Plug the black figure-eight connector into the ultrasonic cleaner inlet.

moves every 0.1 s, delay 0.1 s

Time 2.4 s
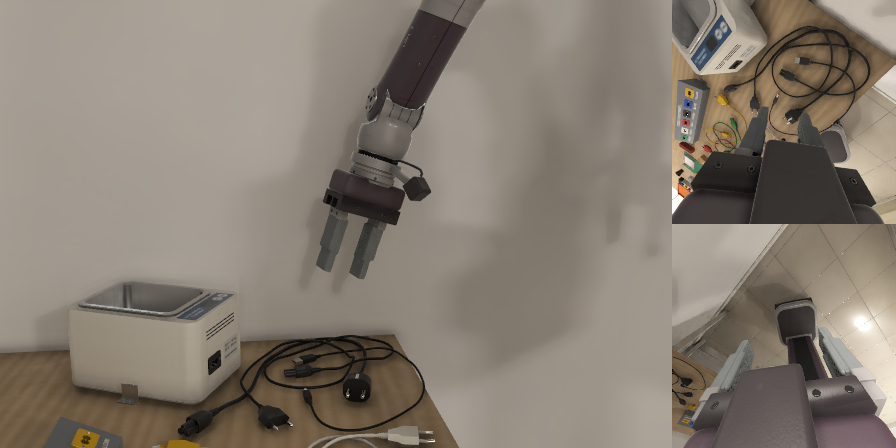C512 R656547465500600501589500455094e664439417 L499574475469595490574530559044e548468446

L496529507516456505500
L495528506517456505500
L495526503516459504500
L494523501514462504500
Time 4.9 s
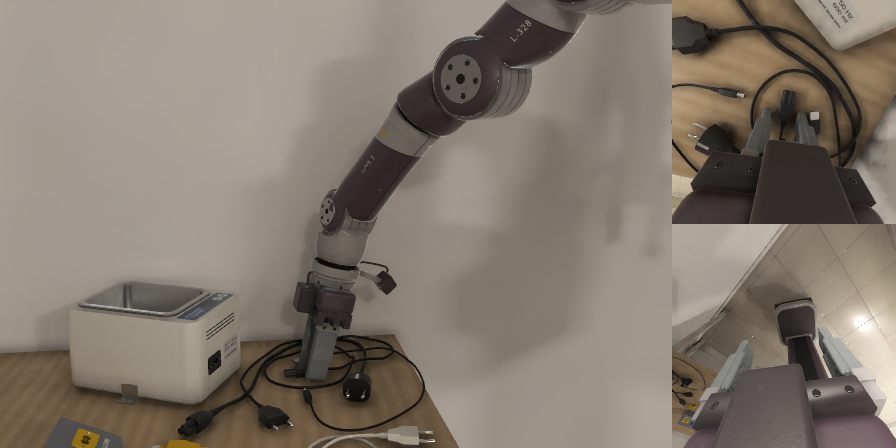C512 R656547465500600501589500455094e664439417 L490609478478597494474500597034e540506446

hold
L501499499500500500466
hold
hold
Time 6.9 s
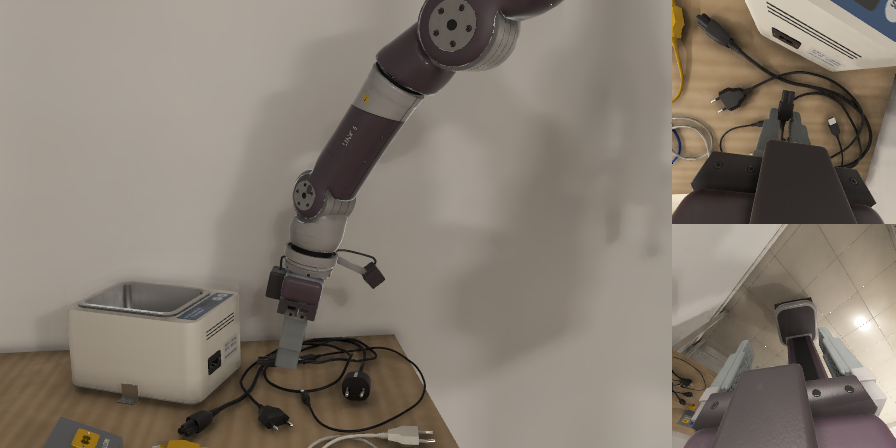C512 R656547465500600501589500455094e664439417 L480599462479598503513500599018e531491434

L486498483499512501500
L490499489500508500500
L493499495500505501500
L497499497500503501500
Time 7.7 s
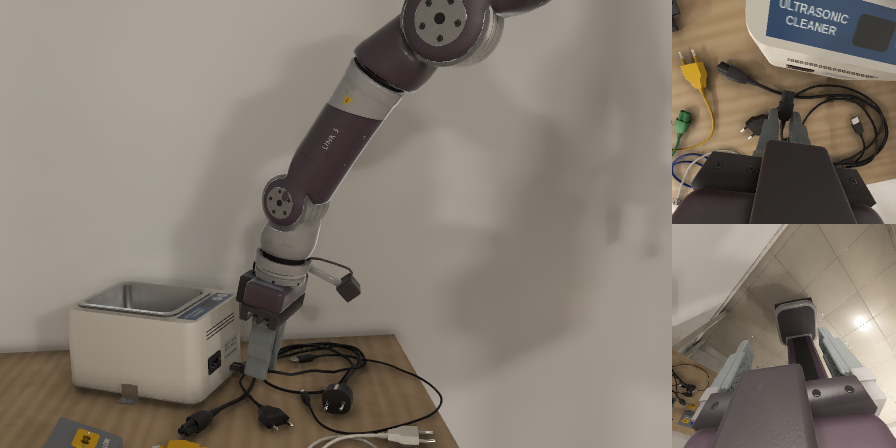C512 R656547465500600501589500455094e664439417 L474599456478597507530500595018e528491430

hold
hold
L502498499
hold
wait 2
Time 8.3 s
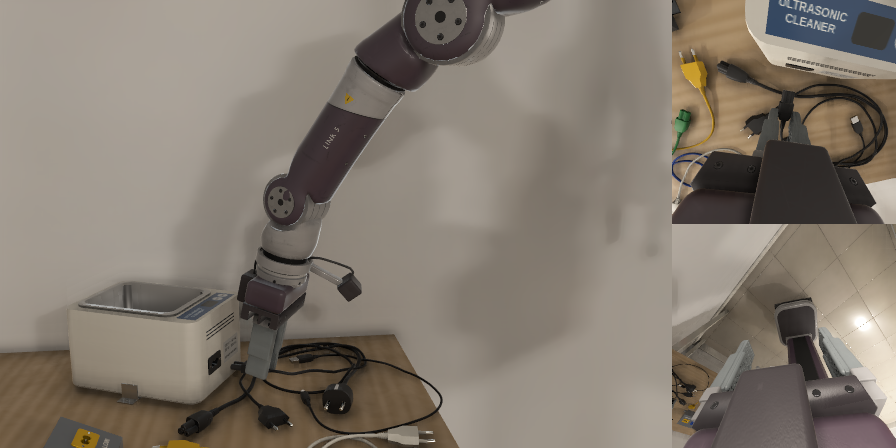C512 R656547465500600501589500455094e664439417 L474599456479597507530500595018e528491431

L500499499
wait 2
L498499501
L495500503
L494500505
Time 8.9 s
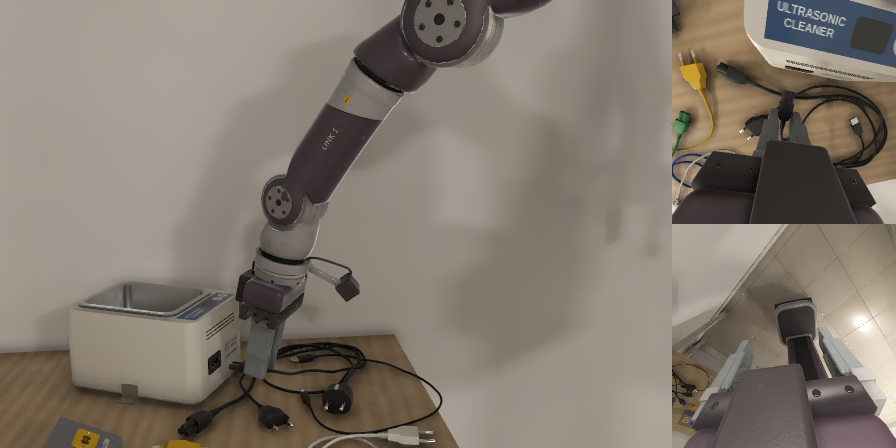C512 R656547465500600501589500455094e664439417 L473599457479597507530500595018e528492431

L493500505501501500500
L492499504
L493499502
L494499501
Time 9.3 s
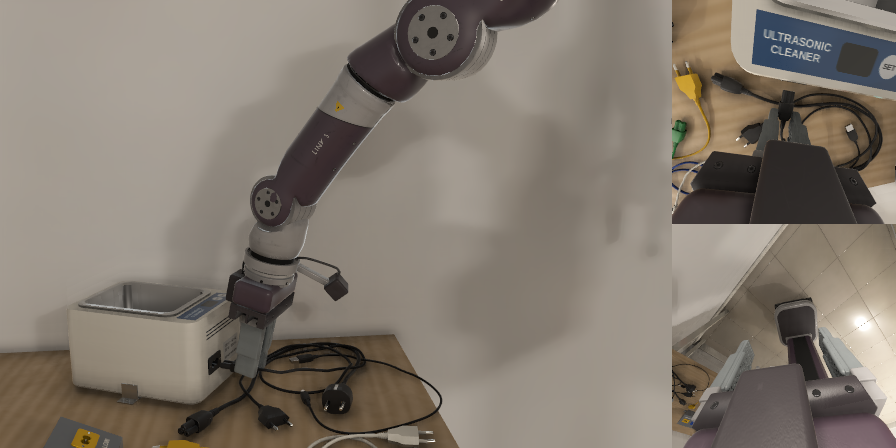C512 R656547465500600501589500455094e664439417 L469599459479598507531500595018e526495431

L496499501
L497498501
L497498500
L498499500
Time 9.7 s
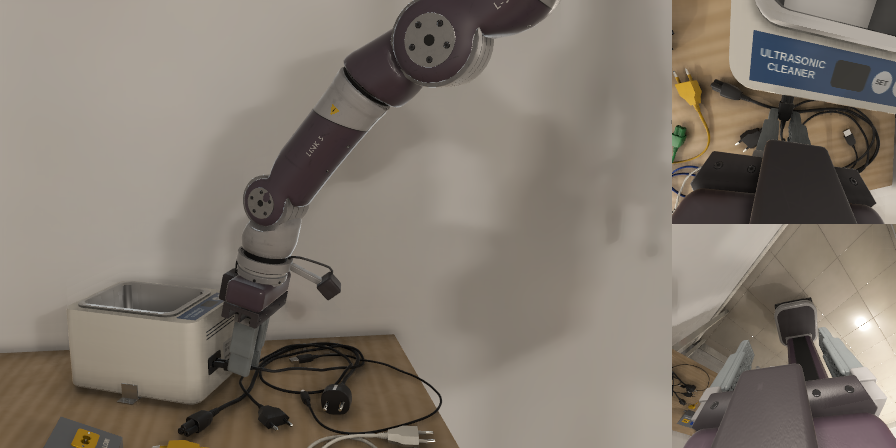C512 R656547465500600501589500455094e664439417 L467599460479597507531499595018e526496432

L498499500
L497498500
L497498500
hold
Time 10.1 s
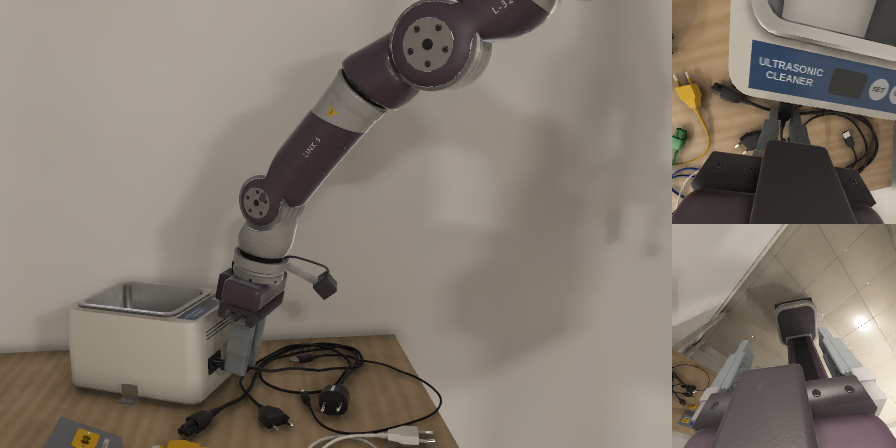C512 R656547465500600501589500455094e664439417 L466599460479598507531499595018e525497432

hold
L495498500
L493498501
L491498502
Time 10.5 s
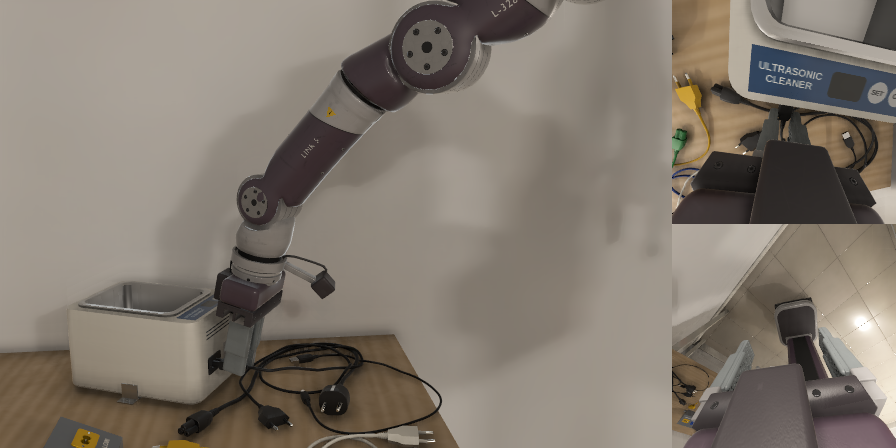C512 R656547465500600501589500455094e664439417 L466599460480598507531499595018e525499432

L490498502
L489498502
L487498503
L487498503
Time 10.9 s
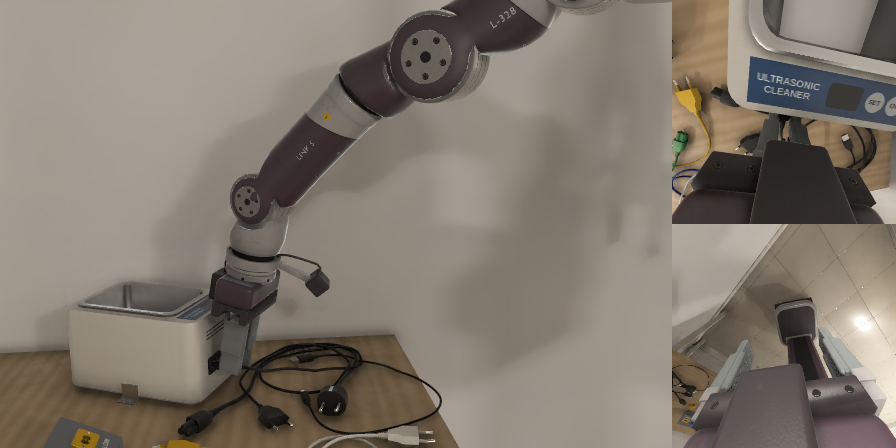C512 R657547465500600501589500455094e664440417 L465599460482598506531500595018e524501432

L487498503
hold
L490498502
hold
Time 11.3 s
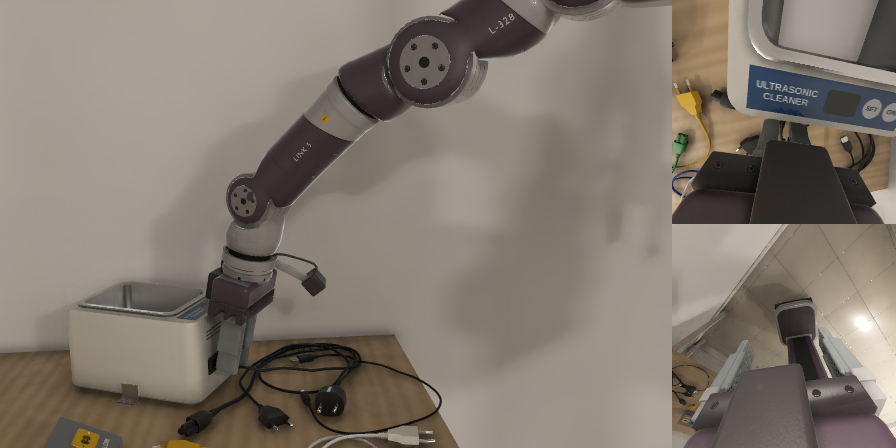C512 R657547465500600501589500455094e664440417 L464599461481598507531500595018e524502432

hold
L494498500
L498499499
L501499498
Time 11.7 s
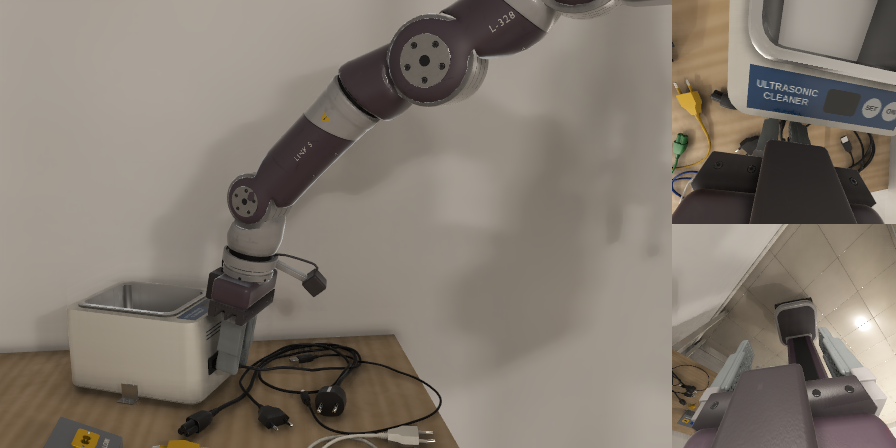C512 R656547465500600501589500455094e664440417 L464599461480598507531499595018e524500432

L503499498
L503499497
hold
hold
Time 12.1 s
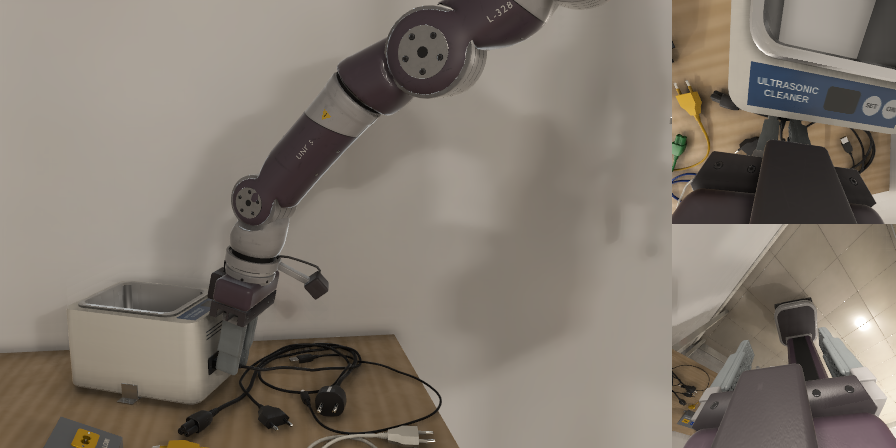C512 R656547465500600501589500455094e664439417 L464599461478597508531499595018e525499432

hold
L502498498
L501499498499500499522
hold
L500498499
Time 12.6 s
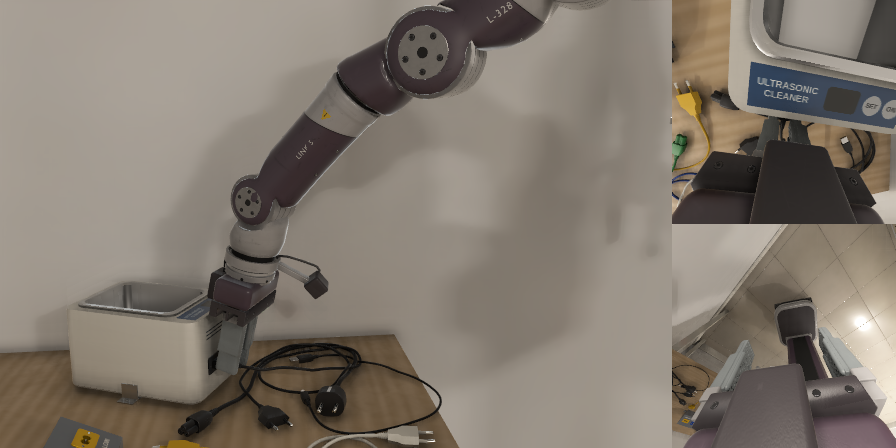C512 R656546465500600501589500455094e664439417 L464599460479598507531500595040e524499432

hold
hold
L502495499501500501500
L504489498501499502500
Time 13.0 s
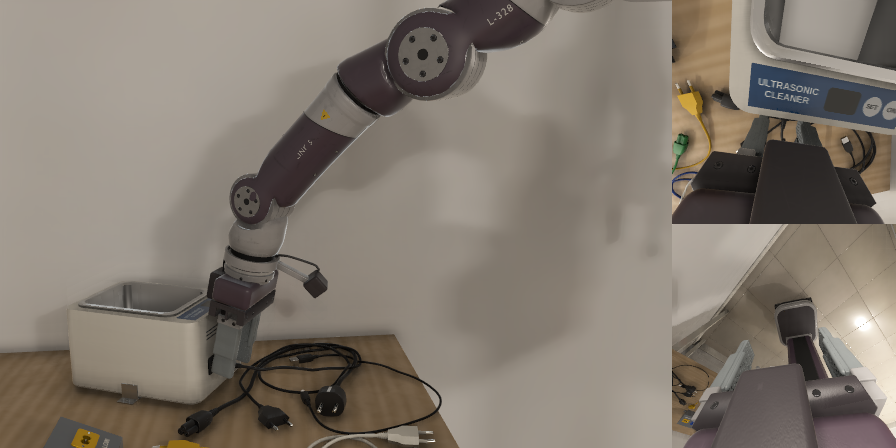C512 R656547465500600501589500455094e664439417 L464599461479597507531500595040e525498432

L508480497501499503500
L512474496501500504520
Re499501501 L515470494501500505500e514467496
L517470494501499505500
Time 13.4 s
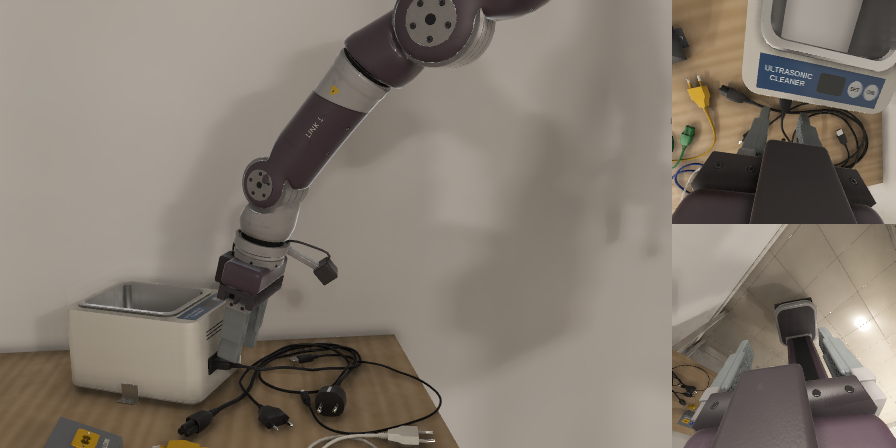C512 R656547465500600501589500455094e664439417 L467590460474596509531500595060e529485431

L518473494501499504500
L518476494501500504500
L514482495501500503500
L509488496
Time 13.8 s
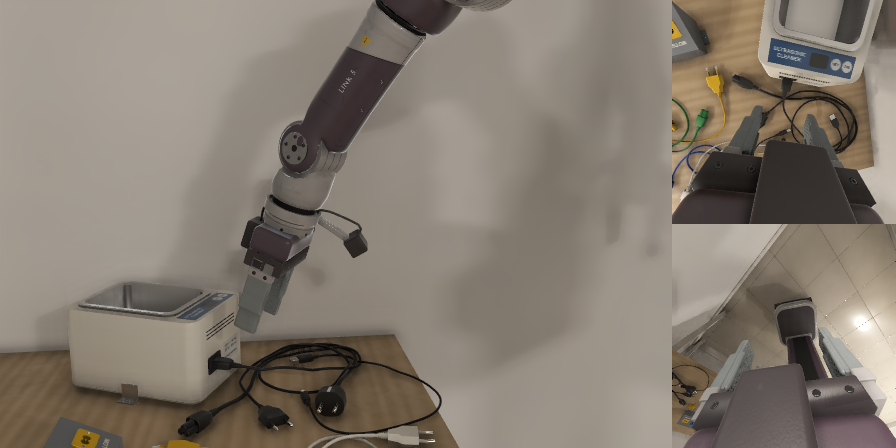C512 R656547465500600501589500455094e664440417 L474579457467594511530500595060e536473429

L504494498500500501500
L502498499
hold
hold
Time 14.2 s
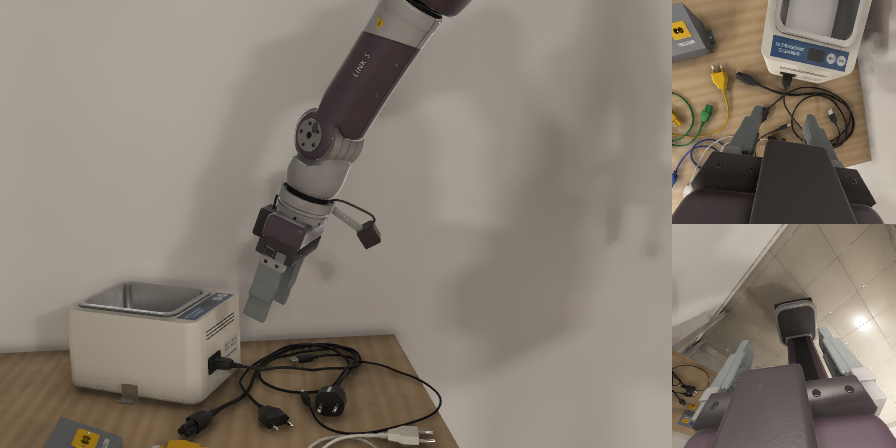C512 R656547465500600501589500455094e664439417 L476578457465593511530500595060e537472428

L503499498499503500500
L505500496498507500500
L509502494495512500500
L513503493493518499500
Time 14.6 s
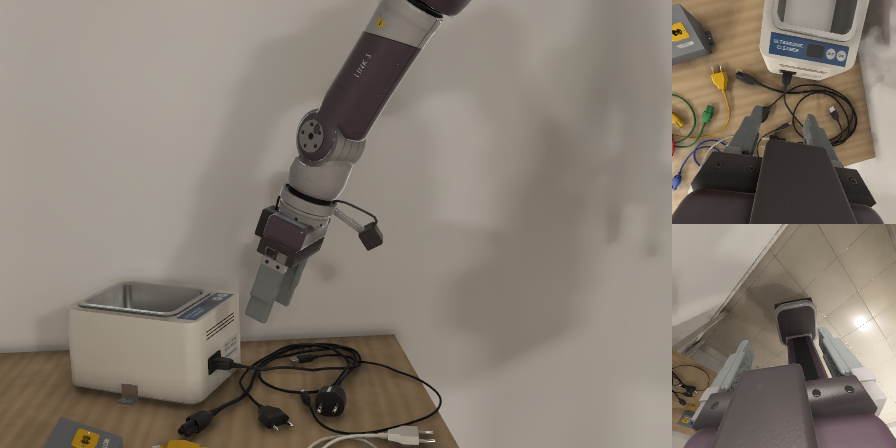C512 R656547465500600501589500455094e664439417 L477578456466593511537502593060e537471428

L517505492491525499500
L520508489490531500500
L522509489489533500500
L522510489489534499500
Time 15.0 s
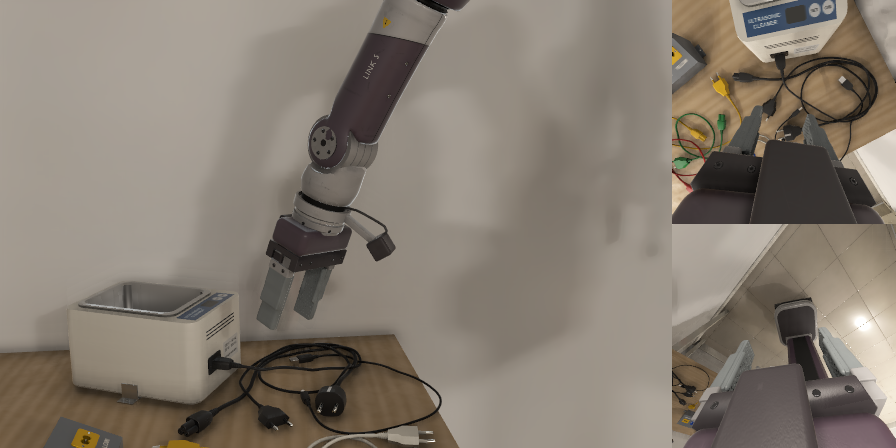C512 R656547465500600501589500455094e664439417 L485581452471595510570514570060e537469428

L521511489490534499500
L520512489491534499500
L519514490491534499500
L518516490491533499500
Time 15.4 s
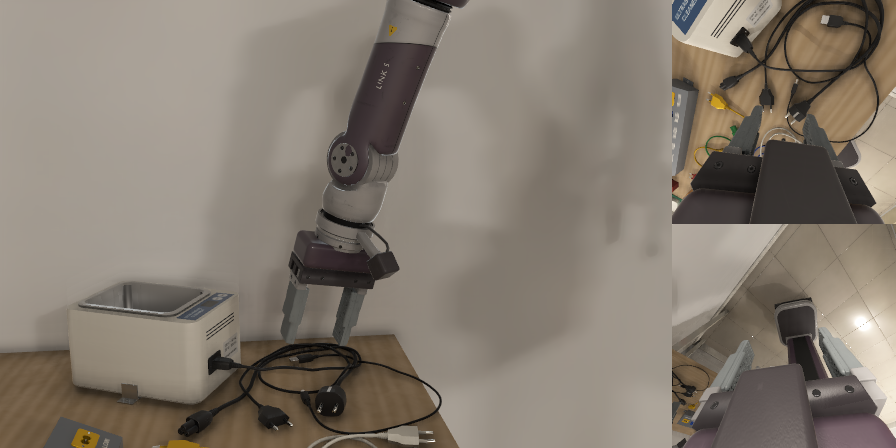C512 R656547465500600501589500455094e664439417 L493586448477597510595520524060e533468428

L513515493493528500500
L509513495495523500500
L505509497497516499500
L503506498498509499500
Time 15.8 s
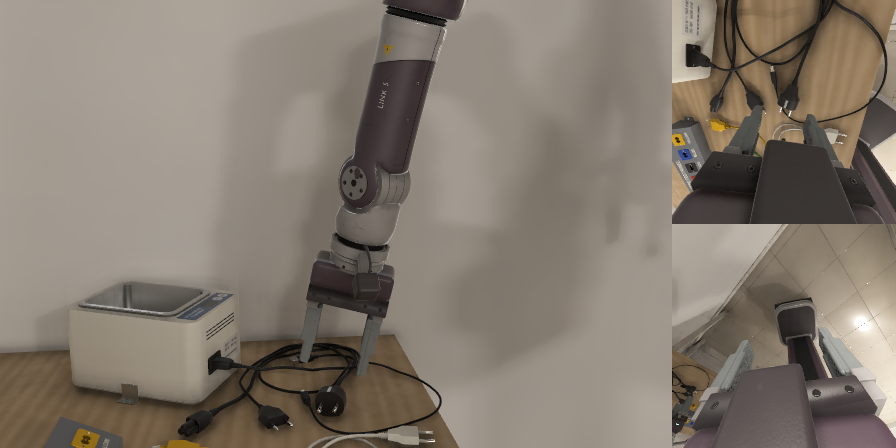C512 R656547465500600501589500455094e664439417 L498593446482598508597520484060e529471430

L501503499499504500500
hold
hold
hold
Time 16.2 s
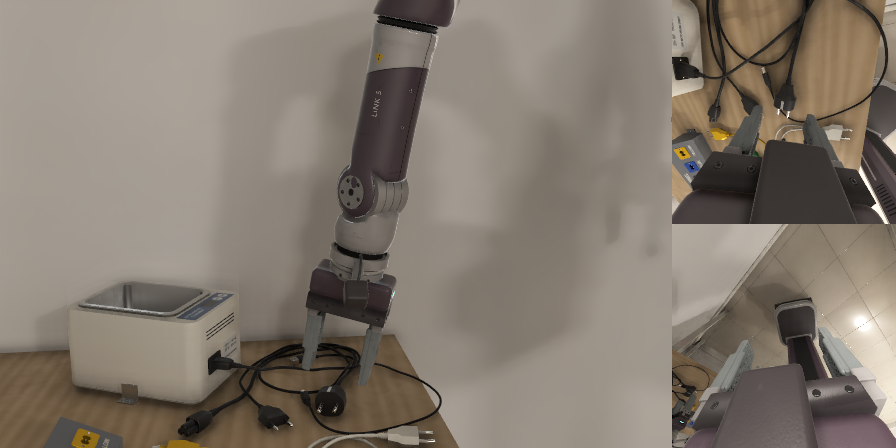C512 R656547465500600501589500455094e664439417 L498594445483598508596519478060e529472430

hold
L500506501
L499513502500500499494
L498520503
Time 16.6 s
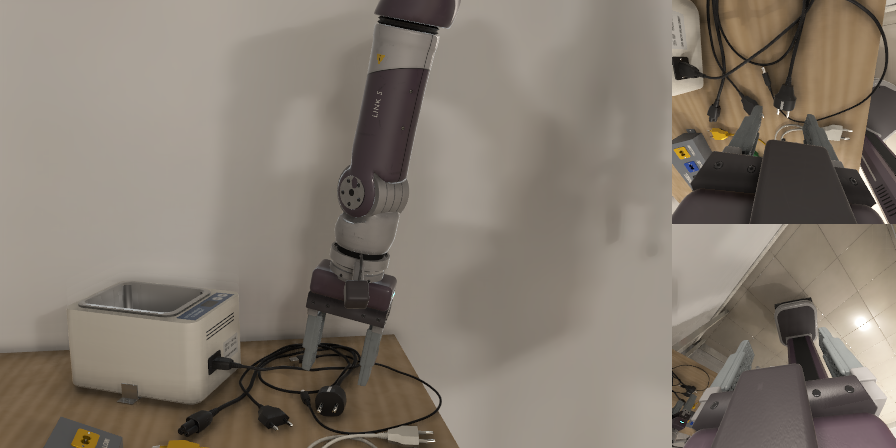C512 R656547465500600501589500455094e664439417 L498596446483598508596519478060e528475431

L497524503500500499500
L497522503499500499500
L499516502499500499500
L499508501
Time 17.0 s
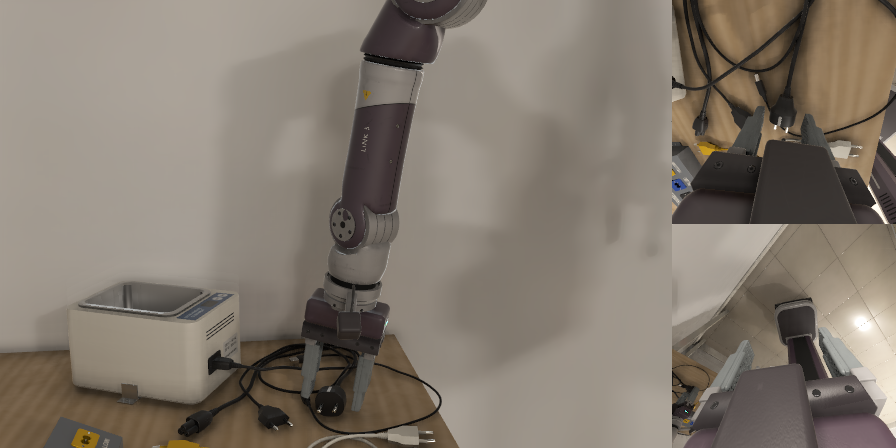C512 R656547465500600501589500455094e664439417 L497606448485599507596516478054e524483433

hold
L501499499501500500500
L501498499501500500460
L501499499500500500460
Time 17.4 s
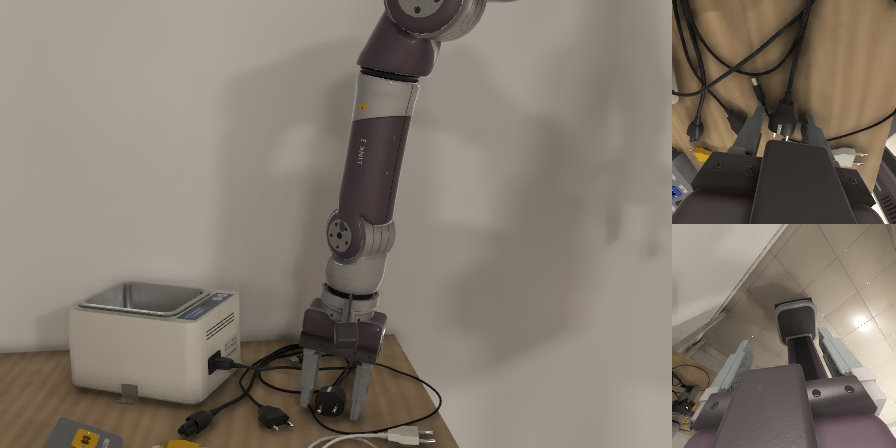C512 R656547465500600501589500455094e664439417 L497608448485599507596516478051e523484434

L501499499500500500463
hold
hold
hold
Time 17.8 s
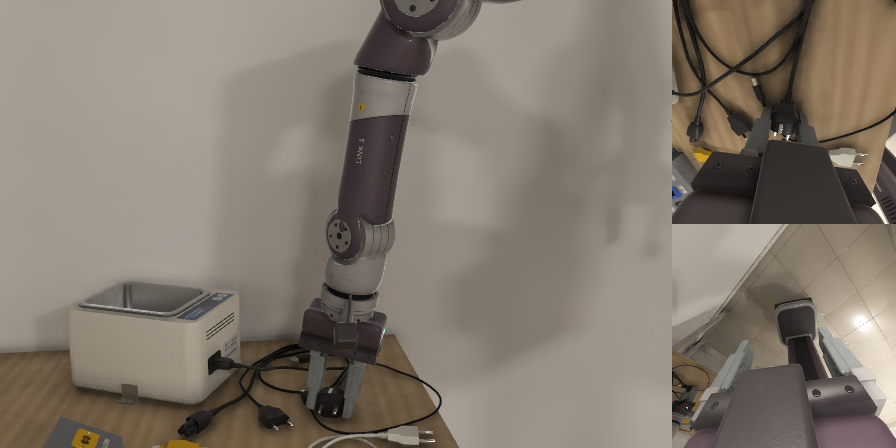C512 R656547465500600501589500455094e664439417 L497608448485599507596516478036e523484434

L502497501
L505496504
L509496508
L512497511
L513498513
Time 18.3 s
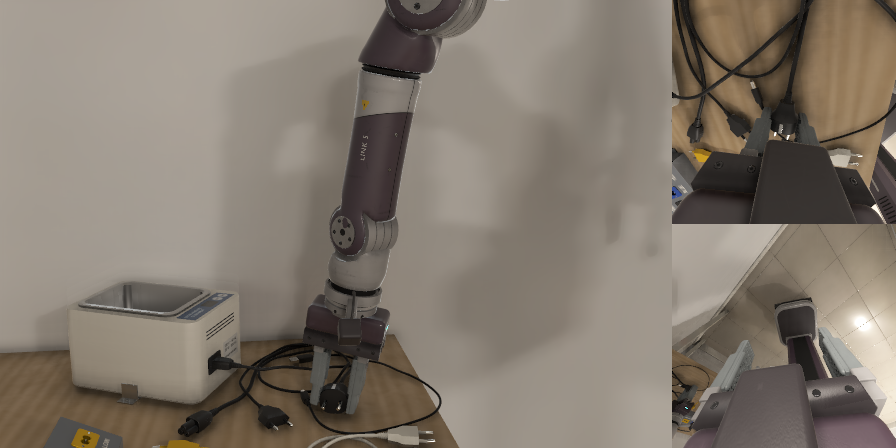C512 R656547465500600501589500455094e664439417 L499606451485599507596516478037e527483436

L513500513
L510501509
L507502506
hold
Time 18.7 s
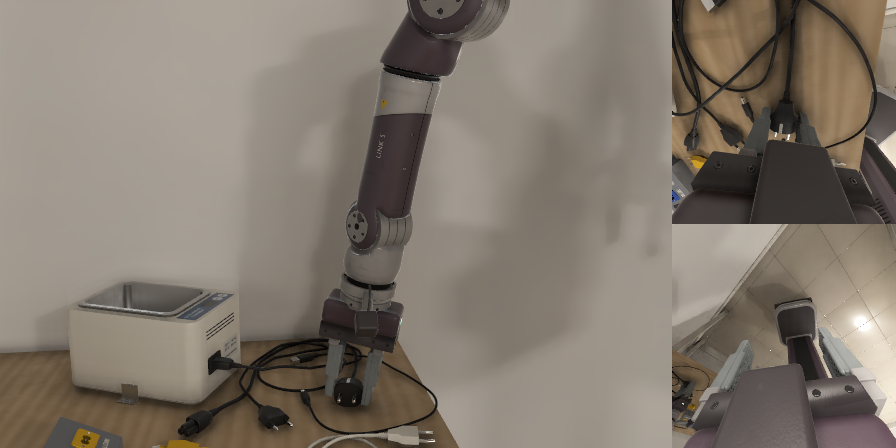C512 R656547465500600501589500455094e664439417 L503607455485599507596516478036e531485438

hold
hold
L502501499500500500524
hold
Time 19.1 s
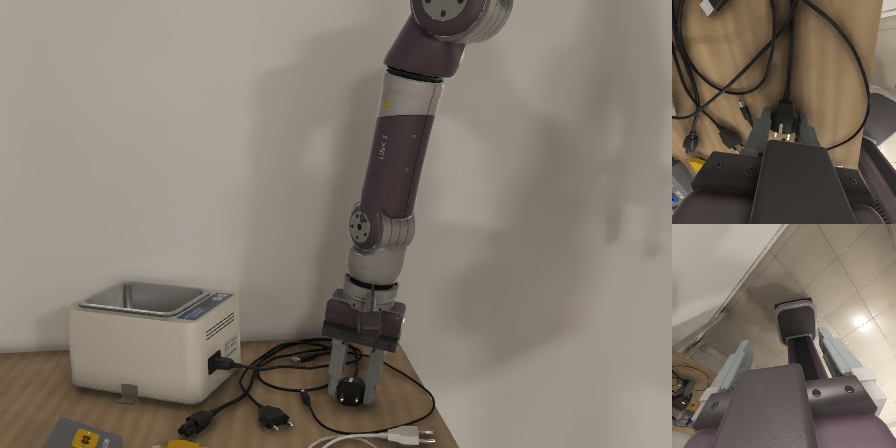C512 R656547465500600501589500455094e664439417 L503607456485599508596516478041e532485438

hold
hold
L501494498
L502487498
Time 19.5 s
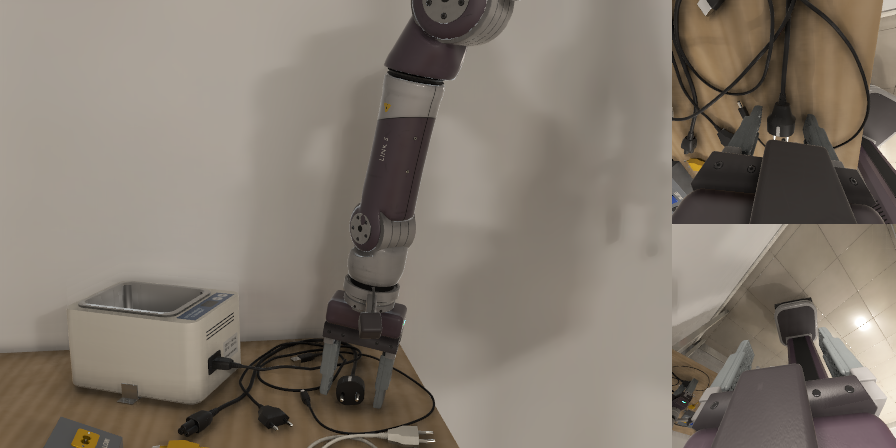C512 R656547465500600501589500455094e664439417 L504607456485599507596516478060e532484438

L504476497
L507464496
L507457496
L508455496
